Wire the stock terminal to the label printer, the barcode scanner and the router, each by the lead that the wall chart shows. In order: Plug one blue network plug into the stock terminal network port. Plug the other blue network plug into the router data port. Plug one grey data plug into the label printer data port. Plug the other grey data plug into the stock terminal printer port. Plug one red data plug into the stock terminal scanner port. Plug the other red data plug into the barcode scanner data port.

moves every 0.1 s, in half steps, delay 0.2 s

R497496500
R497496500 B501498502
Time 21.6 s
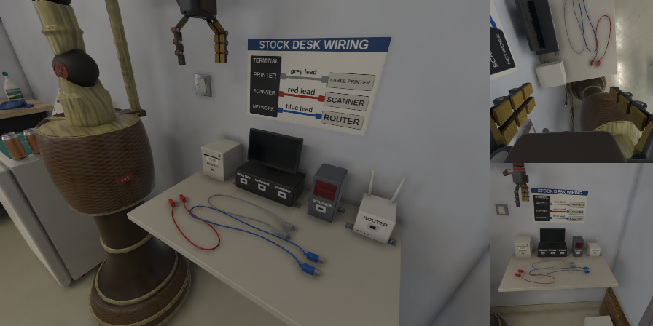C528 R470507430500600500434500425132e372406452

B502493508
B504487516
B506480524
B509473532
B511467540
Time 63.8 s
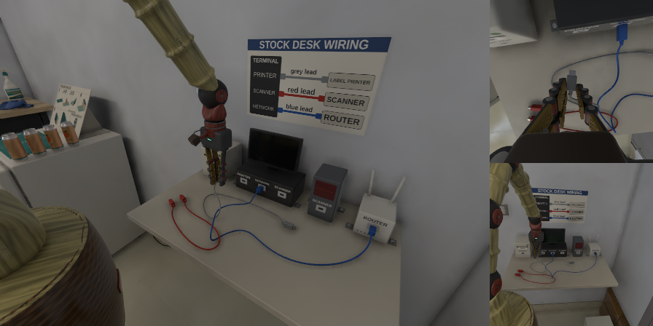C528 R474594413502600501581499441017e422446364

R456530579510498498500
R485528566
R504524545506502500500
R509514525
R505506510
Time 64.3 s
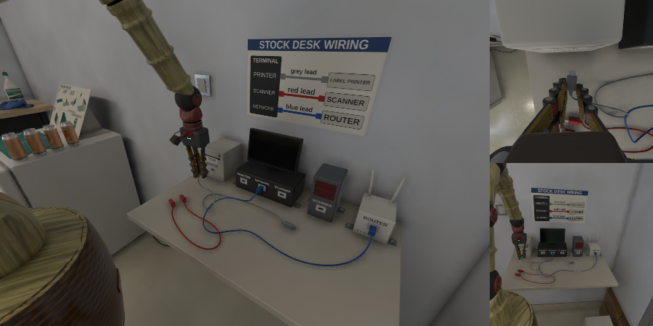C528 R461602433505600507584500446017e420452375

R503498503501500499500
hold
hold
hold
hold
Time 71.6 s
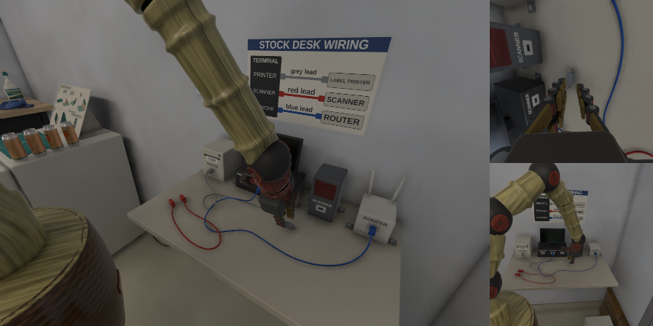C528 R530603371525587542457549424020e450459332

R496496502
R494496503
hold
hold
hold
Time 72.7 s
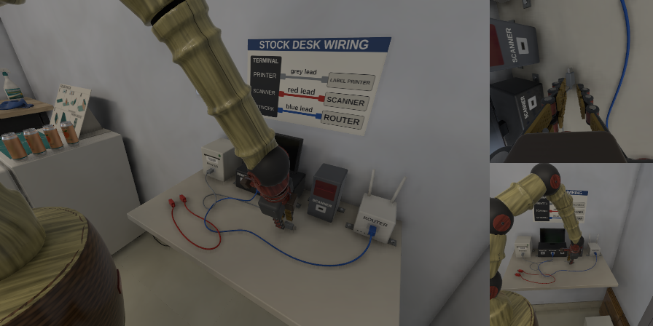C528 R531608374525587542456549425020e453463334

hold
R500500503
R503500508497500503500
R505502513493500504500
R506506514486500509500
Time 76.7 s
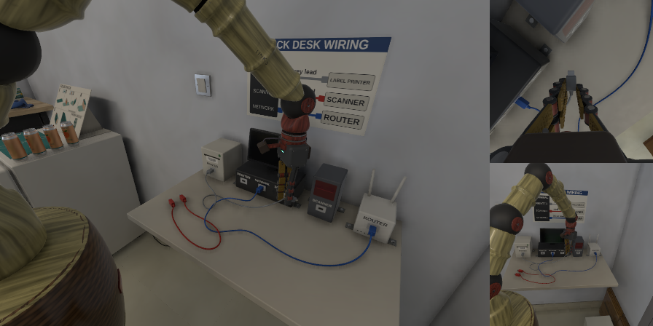C528 R531592386500600500535500406017e454460352

R450484536501446501500
R436488545501448501500
R420494551500454500500
R408502554501460499500
R400514551506468497500
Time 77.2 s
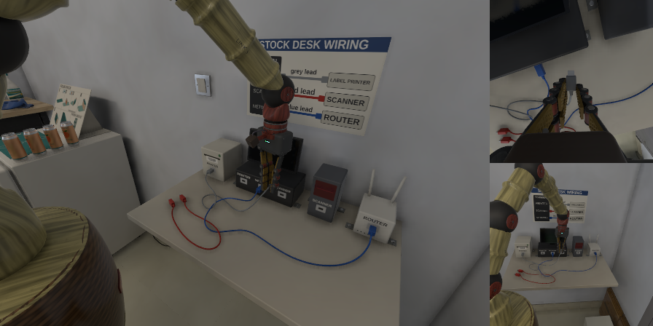C528 R514589398501600500575499433017e445454356

R398526544511476494500
R414540540514488494500
R439548536514496494500
R473544535510500495500
R498532531
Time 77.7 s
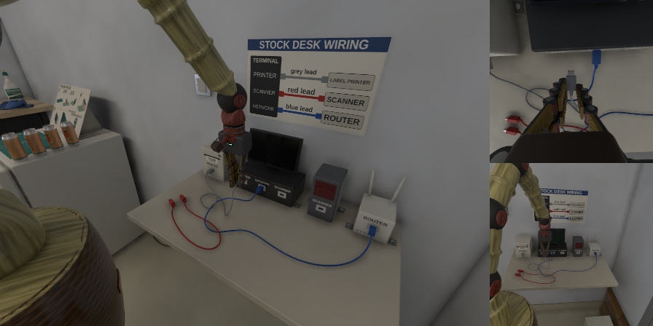C528 R492599410507599509584499446017e434451361

R508518521503502500500
R507506510
hold
hold
hold
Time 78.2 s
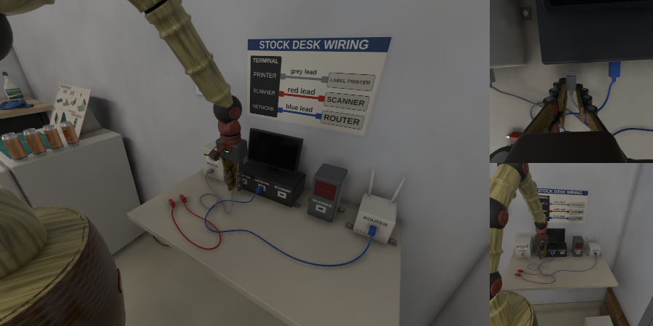C528 R494604415507599511584500445017e436454365

hold
R500500497
R501498496
hold
hold
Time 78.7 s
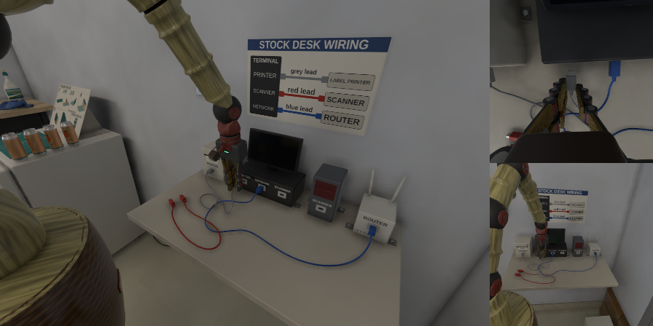C528 R494604415507599511584500445017e436454365

hold
hold
R502498504500498500500
R506498511501496499500
R511496518
R513494521
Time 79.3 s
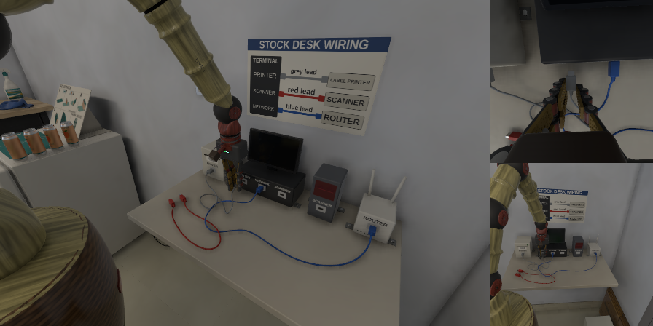C528 R494604416507599511584500446017e437455366

R512494517
R510494512
R510494512
R510494512
R512494514
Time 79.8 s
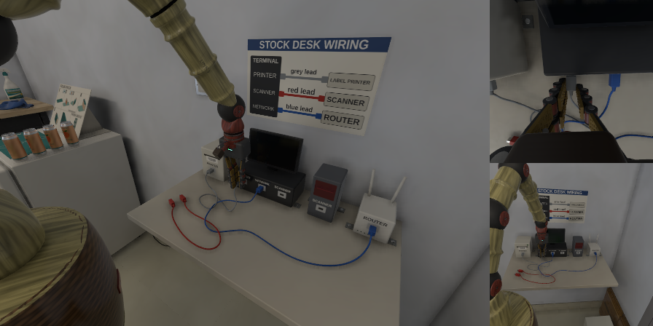C528 R496604419506599510585500447017e438457368

R512492514
R509492511
R509492511
hold
hold
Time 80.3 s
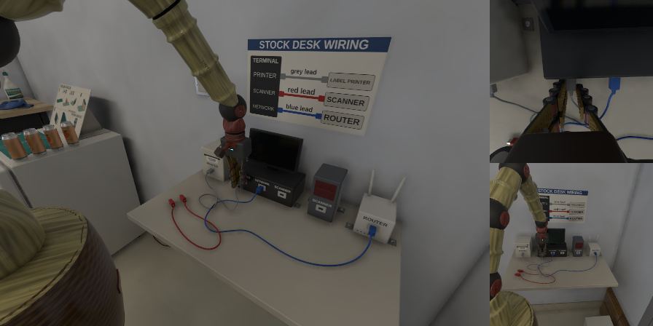C528 R497604420506599510585500447017e439457368

R500494500501500499510
R501492501503500497508
hold
hold
R497494494
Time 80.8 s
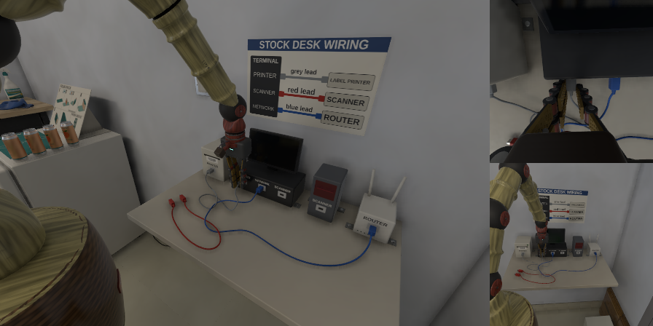C528 R497604420507599511585500447021e438457368

hold
hold
hold
hold
R496472493500498500500
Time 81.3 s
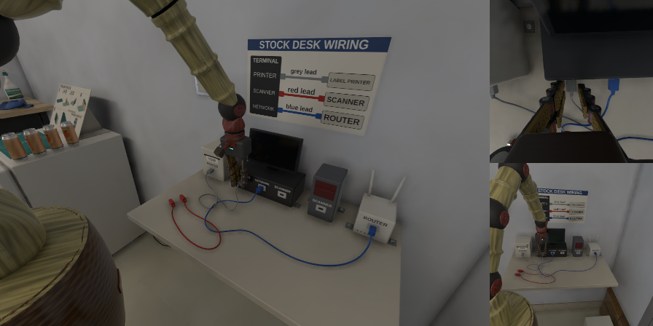C528 R497603420507599511585500447025e438456367

R487446488499494501500
R474438484495482506500
R458448483488470510500
R451472487485460513500
R449494490485452516495
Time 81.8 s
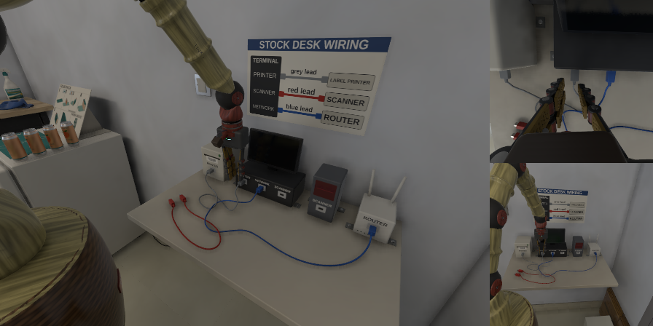C528 R492592417503600507591500458025e432450363

R449506490485450519500
R449504490487452520500
R446502490489452523500
R444500489491452524500
R446502490494452524500
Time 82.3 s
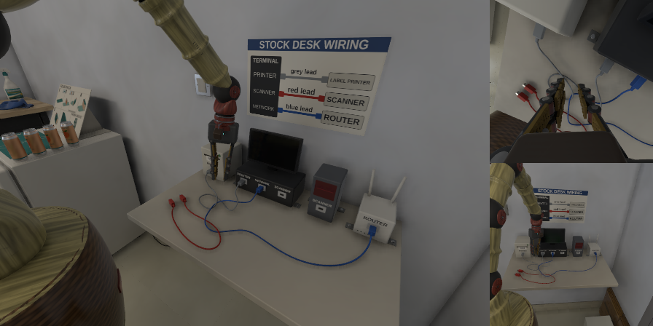C528 R476593415484598490598516506020e431452368

R446504490495454526500
R447508489497454527500
R449510490497456527500
R450514489498460526500
R454522487499466524500
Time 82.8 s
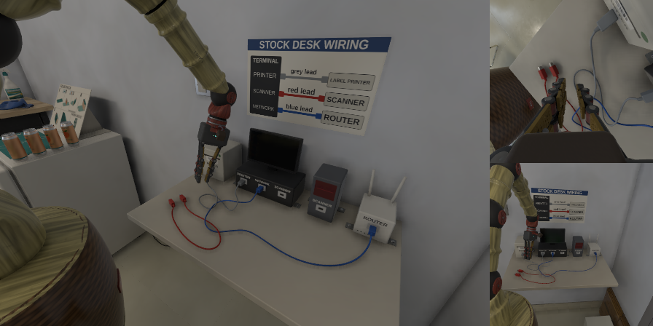C528 R462595413469592475580539545020e432457375

R463526487501478520500
R473528485500488511500
R484518488502494504500
R491510492
R496502496500500500500
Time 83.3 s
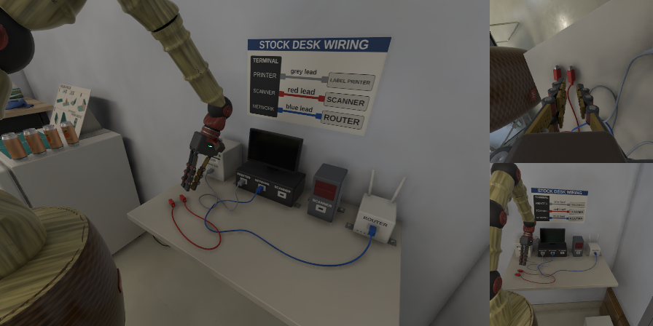C528 R454602410463588470567548557020e434462380

hold
hold
hold
R496512493500496500500
R493526490501494499500
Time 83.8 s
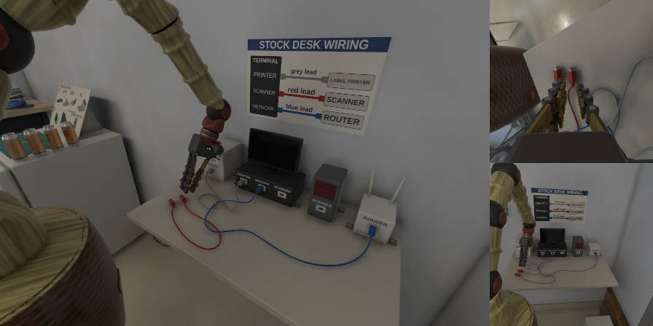C528 R454603410463588469567548556020e434462380

R491528492
R493520493500498500500
R496514493
R498508496
R497502497
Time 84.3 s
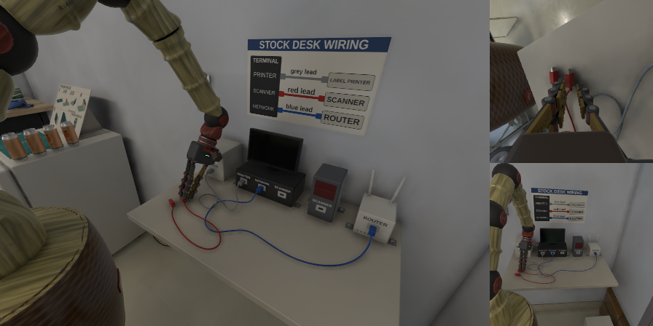C528 R452610409464588468565548558020e435465382

R496500496501500499500
R491500492504500496500
R487502488507500493500
R485504486510500490500
R485506486512500484500
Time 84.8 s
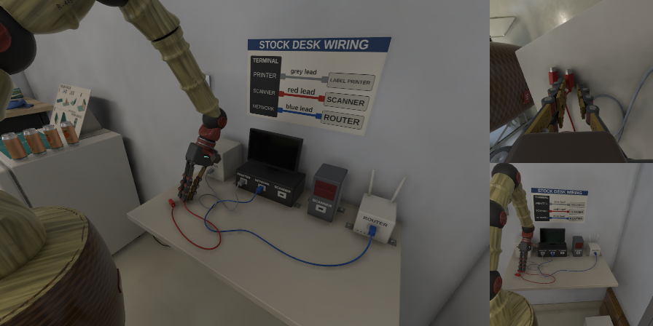C528 R451610408466589470566545560021e434463381

R488506489516500480500
R488502489518500481500
R490500490511500488500
hold
hold
